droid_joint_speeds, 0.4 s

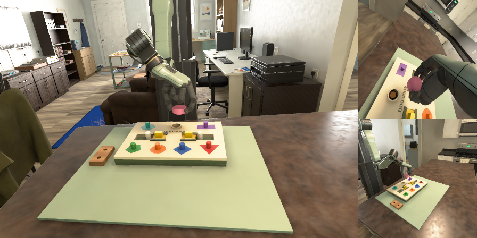R joints 3 9 113 39 -110 -63, 500 104 144, 1 0 -100, 22 98 0, 45, tips 20 23 148, 31 88 150, 8 87 150, -14 52 68. Torso joints 813. Base. Camera 1224 211 426, -90 -14 -41, -12 99 -7

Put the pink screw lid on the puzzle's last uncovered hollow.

[0.11, -0.16, -0.27, 0.02, -0.03, -0.75, 0.74, 0.000, 0.000, 0.000, 0.000, 0.000, 0.000, 0.000, 0.000, 0.000, 0.000, 0.000, 0.000, 0.000, 0.000, 0.000, 0.000]
